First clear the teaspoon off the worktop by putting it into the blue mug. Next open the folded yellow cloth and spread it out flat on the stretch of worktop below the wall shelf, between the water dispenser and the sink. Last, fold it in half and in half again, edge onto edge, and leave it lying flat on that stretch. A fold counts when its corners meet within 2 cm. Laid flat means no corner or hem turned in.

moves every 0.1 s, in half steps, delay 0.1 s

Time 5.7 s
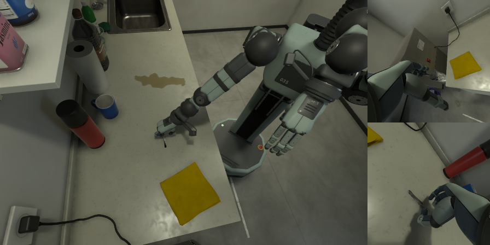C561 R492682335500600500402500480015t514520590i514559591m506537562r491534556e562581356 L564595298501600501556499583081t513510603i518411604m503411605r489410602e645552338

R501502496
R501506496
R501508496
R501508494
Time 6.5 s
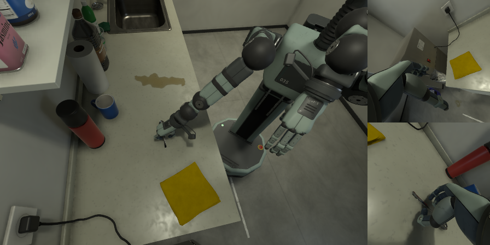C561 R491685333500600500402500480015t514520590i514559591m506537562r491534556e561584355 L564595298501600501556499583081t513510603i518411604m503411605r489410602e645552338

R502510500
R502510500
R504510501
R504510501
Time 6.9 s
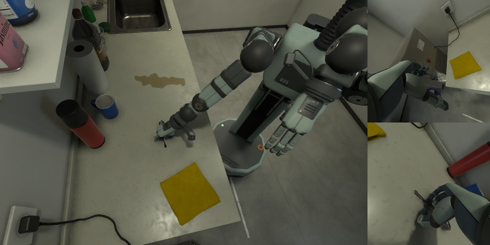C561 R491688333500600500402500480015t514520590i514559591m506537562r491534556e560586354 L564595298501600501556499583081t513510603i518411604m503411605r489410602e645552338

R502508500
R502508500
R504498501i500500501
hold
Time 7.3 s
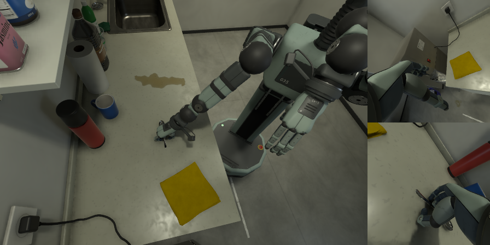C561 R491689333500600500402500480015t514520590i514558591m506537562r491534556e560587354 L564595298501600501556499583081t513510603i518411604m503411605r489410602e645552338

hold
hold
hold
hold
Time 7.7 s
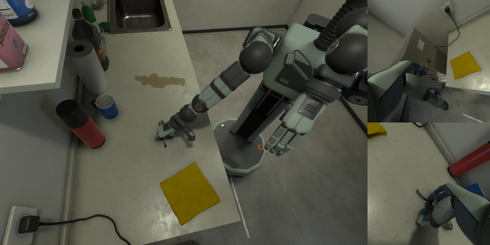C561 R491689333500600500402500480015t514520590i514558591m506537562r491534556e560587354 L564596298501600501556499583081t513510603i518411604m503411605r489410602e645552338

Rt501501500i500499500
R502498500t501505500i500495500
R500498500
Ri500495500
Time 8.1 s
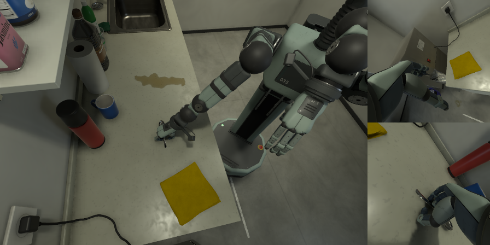C561 R491689333500600500402500480013t514521590i514557591m506537562r491534556e560587354 L564595298501600501556499583081t513510603i518411604m503411605r489410602e645552338

R500498502t500502500i501495500
R500498502i501495500
Rt500502500i501495500
Rt500503500i500495500
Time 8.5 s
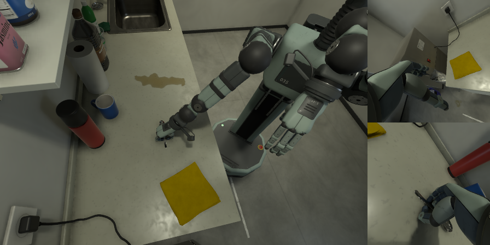C561 R490689333500600500402500480005t515526591i515550592m506537562r491534556e559587354 L564595298501600501556499583081t513510603i518411604m503411605r489410602e645552338

Rt500503500i500495500
Rt500503500i500495500
Rt500499500i500499500
Rt500502498i500498498m500500499r500500499
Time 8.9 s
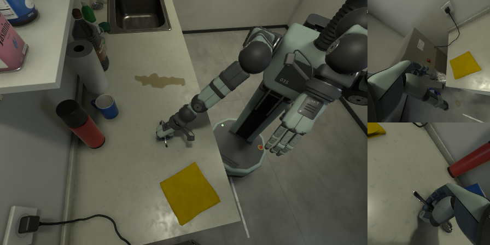C561 R490689333500600500402500480000t515528591i516545592m506537562r491534556e559587354 L564595298501600501556499583081t513510603i518411604m503411605r489410602e645552338

R502496500t501504498i501497498m500500497r500500497
R502492500
R502486500t500504499i500496499m500500497
R504482501t500504499i500497499m500500497r500500498
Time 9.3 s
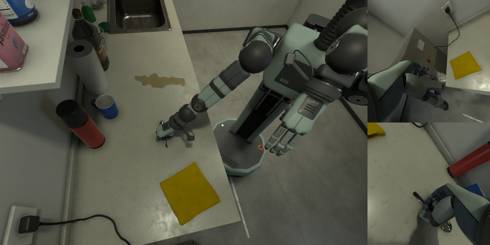C561 R490688333500600500402500480000t515529590i516544591m506537560r491534553e560587354 L564595298501600501556499583081t513510603i518411604m503411605r489410602e645552338

R502478500i501497499r500500498
R502476500t500505498m500500497r500500498
R502474500i500497499r500500498
R502472500i500497499m500500498r500501498
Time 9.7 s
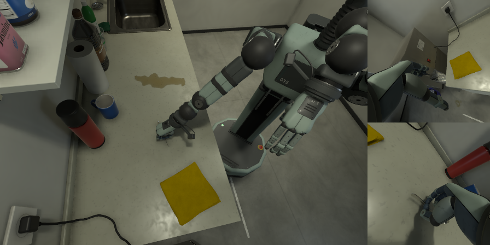C561 R490684333500600500402500480000t515531590i517543591m506537556r491534551e561584355 L564595298501600501556499583081t513510603i518411604m503411605r489410602e645552338

R503482503m500501498
R504492501t501503499i501496498r500501499
Rt501504499r500501499
R502498500
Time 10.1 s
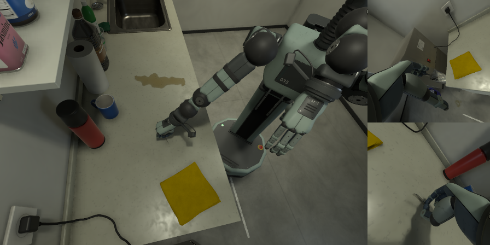C561 R491681333500600500402500480000t515531590i516542592m506538554r491535549e562581356 L564595298501600501556499583081t513510603i518411604m503411605r489410602e645552338

hold
hold
hold
R504498501
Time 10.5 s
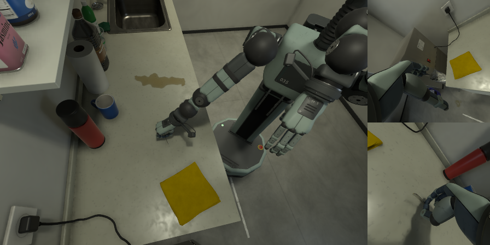C561 R490681333500600500402500480000t515532590i517542592m506538554r491536548e562581356 L564595298501600501556499583081t513510603i518411604m503411605r489410602e645552338

hold
hold
R488478505492500500500
R472456512484500498500
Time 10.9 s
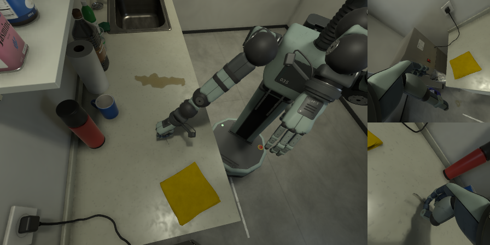C561 R491681333500600500402500480000t515532590i517542592m506538554r491536548e562581356 L564595298501600501556499583081t513510603i518411604m503411605r489410602e645552338

R458438518478502497500
R453432521474502496500
R451428521472502495500
R451428521472502495500t500504498i500497498
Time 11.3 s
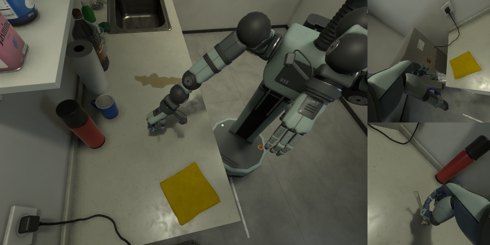C561 R481668336503598483402499481000t515532590i517541591m506538554r491536548e555574365 L564595298501600501556499583081t513510603i518411604m503411605r489410602e645552338

R454430519474504498500
R454430519474504498500
R451432521472502495500
R447436522472502495500
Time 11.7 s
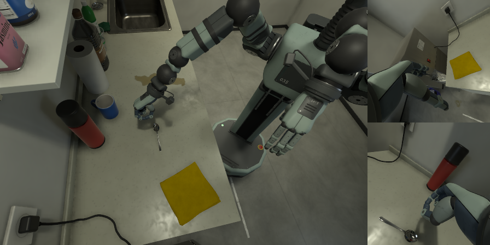C561 R472655340504594466401498483000t515533590i516541591m506538554r491536548e548567379 L564595298501600501556499583081t513510603i518411604m503411605r489410602e645552338

R440444524470502497500
R436452525470502497500t500502499i500498499
R432462526470502495500m500499502r500500501
R429468527470504495500
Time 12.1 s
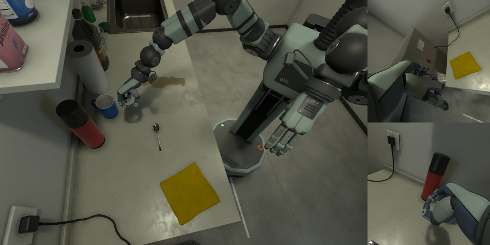C561 R457642345507583444401499485000t515533590i516541591m506538554r491536548e538568394 L564595299501600501556499583081t513510603i518411604m503411605r489410602e645552338

R425478528470504497500t500501499i500499499m500500502r500499502
R425482528470502497500
R425486528470502495500m500500501
R427488527470502495500
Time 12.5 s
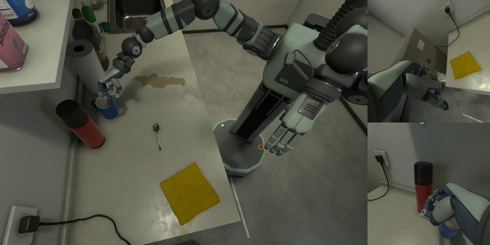C561 R440637350509568427401500487000t514532590i516542591m506537556r491535550e526580407 L564595298501600501556499583081t513510603i518411604m503411605r489410602e645552338

R439490522474502498500
R454490519480504499500
R476490514t500502499i500498499
hold
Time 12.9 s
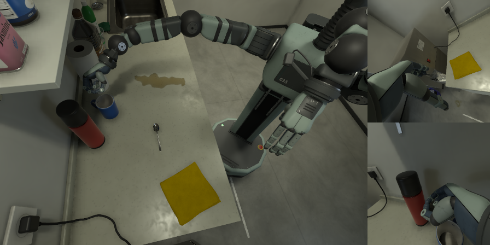C561 R427636355509555417401501490000t514532590i516542591m506537556r491535550e517601413 L563596298501600501556499583081t513510603i518411604m503411605r489410602e645552338

hold
R508494500
R511498497m500500501
R528512488510498502500t501499500i500503500m500500502r500500501
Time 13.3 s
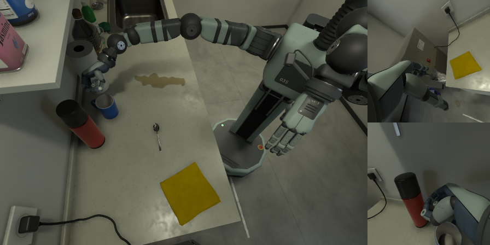C561 R427635355508555417401500490000t514532590i516542591m506537556r491535550e516604413 L564595298501600501556499583081t513510603i518411604m503411605r489410602e645552338

R549524479524496504500t500493501i498511501m499500504r500499503
R564530477532496506500t500490501i498516501m499500504r500499505
R570534474535498507500t499489502m500500504
R570538474535498507500i499507500m500500502
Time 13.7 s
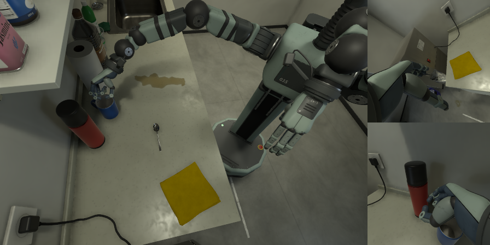C561 R436642351509568428401499487008t514525591i515554592m505537561r491534554e520590409 L564595298501600501556499583081t513510603i518411604m503411605r489410602e645552338

R568542474535496507500t500497500
R568544474535494507500
R568542474536496505500
R569542472536496505500
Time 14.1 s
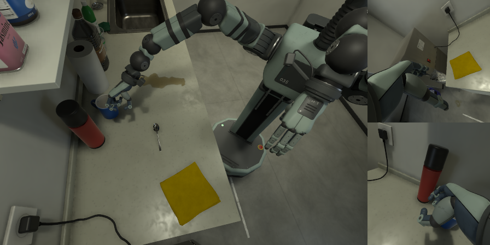C561 R450651346506585448401498484014t514520591i514558592m505537562r491534556e530578395 L564595298501600501556499583081t513510603i518411604m503411605r489410602e645552338

R571542471535496507500
R571542471535496507500
R569542472536496505500
R567544472536496505500
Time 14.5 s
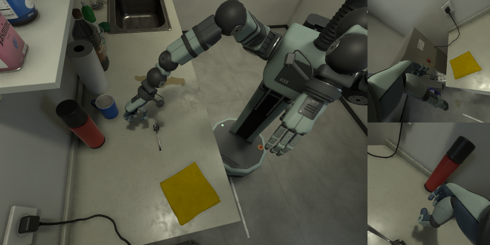C561 R465661340503596473402498481014t514520591i514558592m505537562r491534556e541574379 L564595298501600501556499583081t513510603i518411604m503411605r489410602e645552338

R565546473535496507500
R558544475530496505500
R551544478522498503500
R543548486514498501500
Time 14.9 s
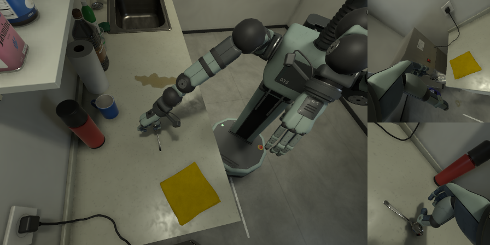C561 R477671335500600496403499478014t514520591i514558592m505537562r491534556e553577364 L564595298501600501556499583081t513510603i518411604m503411605r489410602e645552338

R536552488
R529550491500500500500
R523546491
R516526496
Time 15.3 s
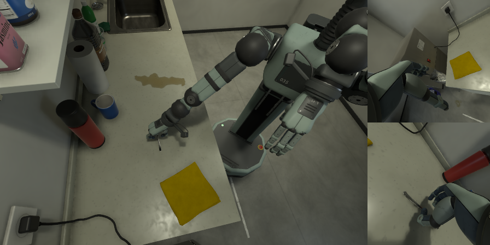C561 R484682332500600500403500477014t514520591i514558592m505537562r491534556e556583358 L564595298501600501556499583081t513510603i518411604m503411605r489410602e645552338

hold
R504498501
hold
R501500502
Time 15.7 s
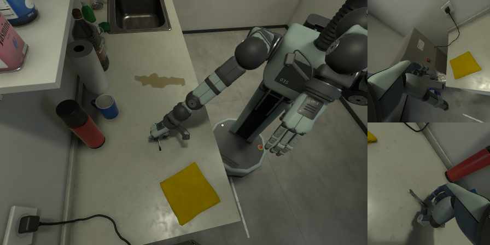C561 R485684332500600500403500477014t514520591i514558592m505537562r491534556e556586356 L564595298501600501556499583081t513510603i518411604m503411605r489410602e645552338

R498510501
R496520501
R498520501
R501514502
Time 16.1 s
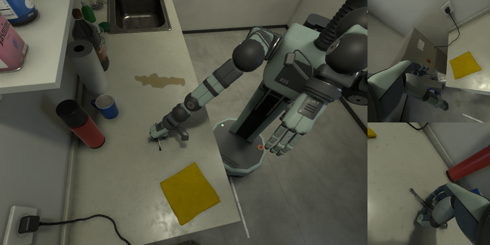C561 R484687332500600500403500477014t514520591i514558592m505537562r491534556e555588356 L564595298501600501556499583081t513510603i518411604m503411605r489410602e645552338

hold
R504500501
hold
hold
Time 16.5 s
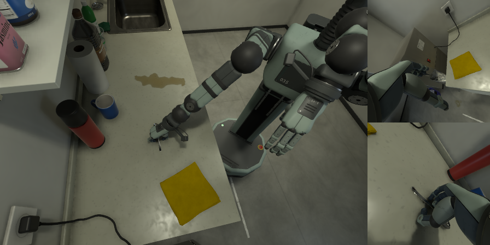C561 R484689332500600500403500477014t514520591i514559592m505537562r491534556e554589356 L564595298501600501556499583081t513510603i518411604m503411605r489410602e645552338

hold
hold
hold
hold
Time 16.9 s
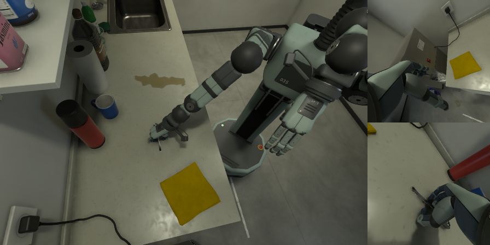C561 R484689332500600500403500477014t514520591i514558592m505537562r491534556e554589356 L564595298501600501556499583081t513510603i518411604m503411605r489410602e645552338

R502500500t500504500i500497500
Rt501505500i501495500
hold
Ri500495500
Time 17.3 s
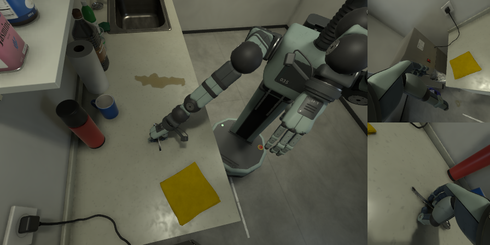C561 R484689332500600500403500477009t515524591i515555591m505537562r491534556e554589356 L564595298501600501556499583081t513510603i518411604m503411605r489410602e645552338

Ri500495500
R504500501t500502500
Rt500502500i501495501
Rt500503500
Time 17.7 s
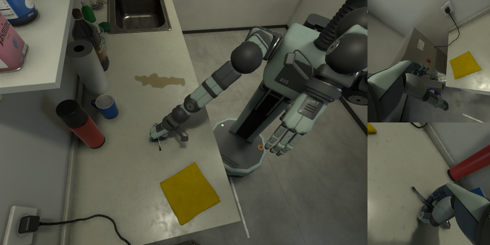C561 R484689332500600500403500477005t515526591i515550591m505536562r491534556e554589356 L564595298501600501556499583081t513510603i518411604m503411605r489410602e645552338

Rt500503500i501495501
Rt499504500i500495500
Ri500495500
Rt500501499i500499499
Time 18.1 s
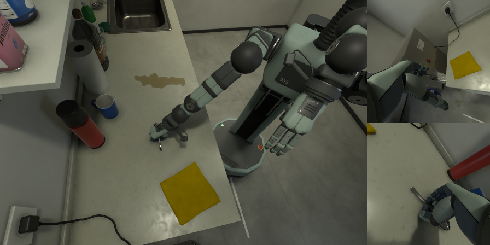C561 R484689332500600499403499477000t515529591i516546592m505537562r491534556e554589356 L564595298501600501556499583081t513510603i518411604m503411605r489410602e645552338

Rt501504498i501496498m500500498r500500498
Rt501504498i501496498m500500497
Rr500500497
Rt500503499m500500497
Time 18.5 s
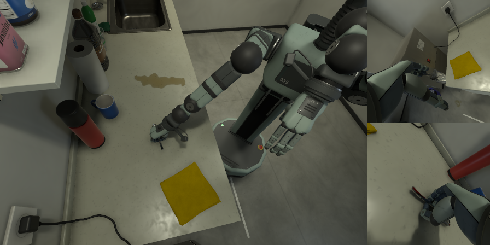C561 R484689332500600500403500477000t515532590i517542590m505537560r491534554e554589356 L564596298501600501556499583081t513510603i518411604m503411605r489410602e645552338

Ri500497499r500500498
R502500500t500503499m500500497r500500498
Rr500500498
Rt501504499m500500498r500500498
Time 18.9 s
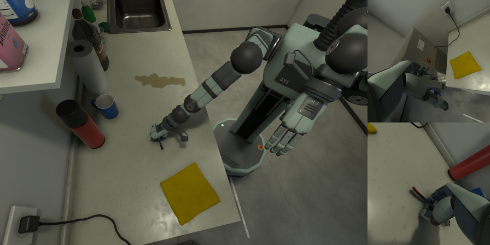C561 R484689332500600500403500477000t515532590i516541590m505537557r491534551e554589356 L564595298501600501556499583081t513510603i518411604m503411605r489410602e645552338

Rm500501498r500501498
hold
hold
R502498500t500502499i500499499
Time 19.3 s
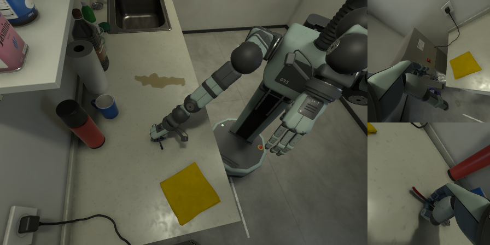C561 R484689332500600500403500477000t515533590i516541591m505538554r491535549e554589356 L564595298501600501556499583081t513510603i518411604m503411605r489410602e645552338

R502496500t500496502i499507501m500499503r500500503
Rt499490501i498515501r500499505
Rt499488500i498516500m500499507r500499505
Rt500488500i499512500m500500505r500500504
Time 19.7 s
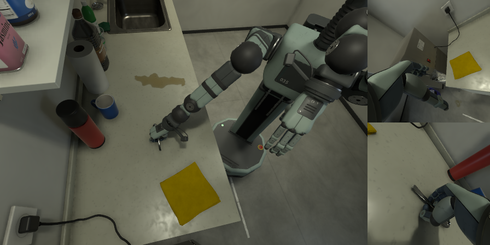C561 R484689332500600500403500477004t514527591i515551591m505537557r491534553e554589356 L564596298501600501556499583081t513510603i518411604m503411605r489410602e645552338

Rt500493500i499508500m500500504r500500502
Rt500498500i499502500
R502498499
R508498485
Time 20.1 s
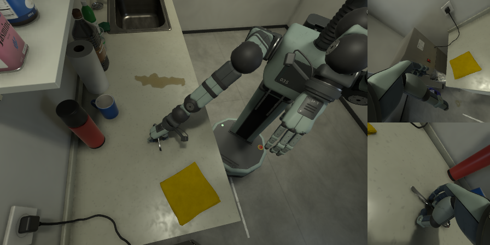C561 R484689332500600500403500477017t514519591i514560591m505536562r491534555e554589356 L564595298501600501556499583081t513510603i518411604m503411605r489410602e645552338

R511498472
R513498466
R510498468
R507498481i500500501
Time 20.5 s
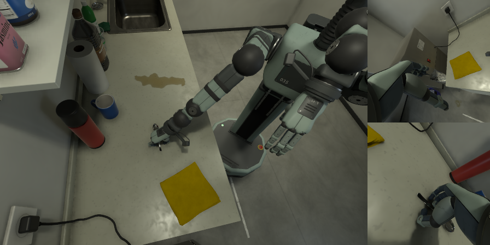C561 R485689327500600500403500477016t514519590i514560591m505536562r491534555e556590355 L564595298501600501556499583081t513510603i518411604m503411605r489410602e645552338

R503498495
hold
hold
hold
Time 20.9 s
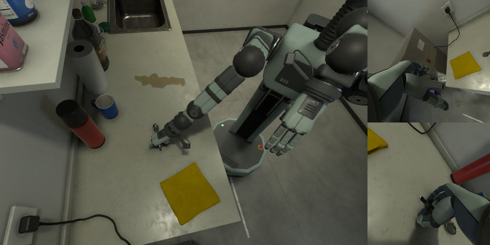C561 R486689324500600500403500477016t514519590i514559592m505536562r491534555e556591354 L564595298501600501556499583081t513510603i518411604m503411605r489410602e645552338

R504500501
Rt500502500i500498500
Rt501505500i501495500
hold
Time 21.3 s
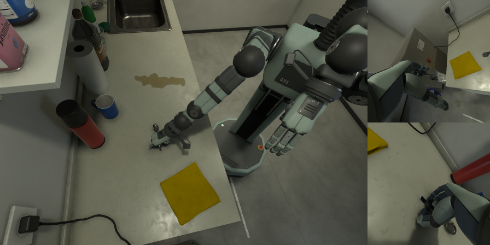C561 R486689324500600499403499477014t514520590i514559592m505536562r491534555e556591354 L564595298501600501556499583081t513510603i518411604m503411605r489410602e645552338

Ri501495500
Rt500502500i500495500
Ri500495500
Rt500502500i500495500
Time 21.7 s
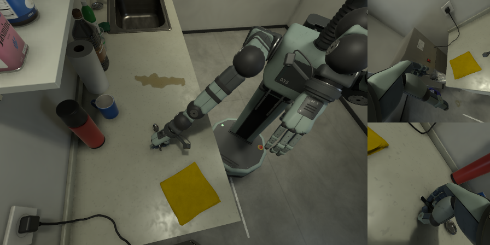C561 R486689324500600500403500477007t515525591i515552591m505536562r491534555e556591354 L564595298501600501556499583081t513510603i518411604m503411605r489410602e645552338

Rt500503500i501495500
Rt500503500i501495500
Rt500503500i501496501
R502500500t500504500i500496500
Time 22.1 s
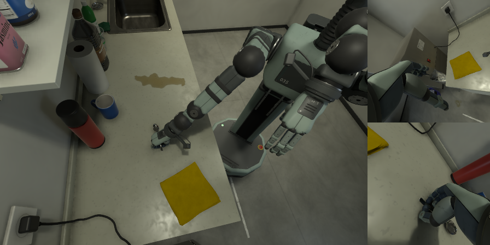C561 R486689324500600500403500477001t515528591i516546591m505536562r491534555e556591354 L564595298501600501556499583081t513510603i518411604m503411605r489410602e645552338

Rt500499500i499500500
Rt500502498i500498498m500500499r500500499
Rt501503498i501497498m500500497r500500498
Rr500500497
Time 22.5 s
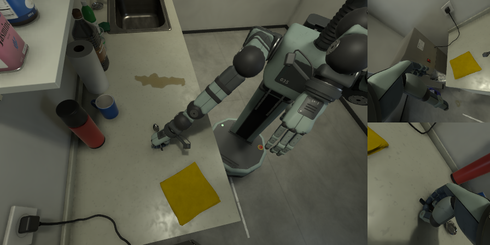C561 R486689324500600500403500477000t514528590i516545591m505536562r491534555e556591354 L564595298501600501556499583081t513510603i518411604m503411605r489410602e645552338

Rt500504499i500496499m500500497
R502500500m500500497r500500498
Rr500500498
R501502502
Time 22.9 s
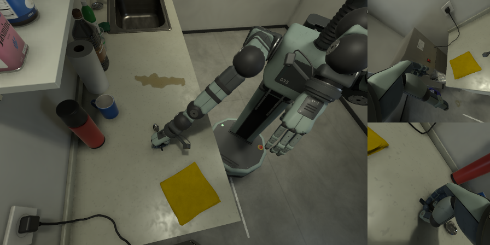C561 R486689324500600499403500477000t514528590i516544591m505536558r492534552e556591354 L564595298501600501556499583081t513510603i518411604m503411605r489410602e645552338

Ri501497498m500500498r500501498
hold
hold
hold
